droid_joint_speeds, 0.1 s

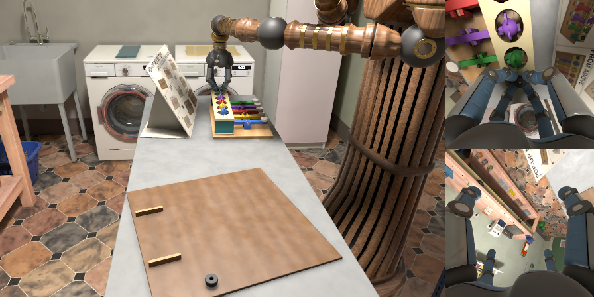R joints -51 115 59 89 -90 -95 -133, 774 -208 614, 57 3 -82, -1 100 3, 195, tips 0 -110 179, 109 0 179, 0 109 179, -109 0 179. L joints -36 89 -95 48 93 -86 -71, 504 -463 104, 0 0 -100, 91 42 0, 22, tips 0 21 178, 20 0 177, -1 -21 178, -22 0 178. Torso joints 311. Base. Camera 897 1077 611, -23 -85 -46, -97 25 3

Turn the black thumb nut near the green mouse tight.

[0.00, 0.00, 0.00, 0.00, 0.00, 0.00, 0.00, 0.00, 0.000, 0.000, 0.000, 0.000, 0.000, 0.000, 0.000, 0.000, 0.000, 0.000, 0.000, 0.000, 0.00, 0.00, 0.00, 0.00, 0.00, 0.00, 0.00, 0.88, 0.000, 0.012, 0.000, 0.016, -0.003, -0.001, 0.007, -0.021, -0.001, -0.011, 0.004, -0.001, 0.000, 0.000, 0.000, 0.00]
